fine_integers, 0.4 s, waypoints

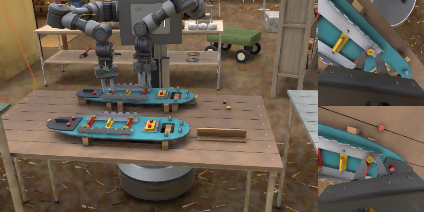R 462 -219 95, 0 0 -100, 36 -93 0, 28. L 394 -31 95, 0 0 -100, -36 93 0, 27. Base. Camera 2114 62 734, -91 -1 -41, 0 100 -3
46157,-21852,9479,30854,5814,-41,2771,39396,-3121,9483,5744,-30874,-43,2737,0,0,0

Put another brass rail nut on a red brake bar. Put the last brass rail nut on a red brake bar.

49577,-27153,13114,28453,13304,23,3771,42223,5088,13058,12659,-28759,-21,4106,-15,0,-1
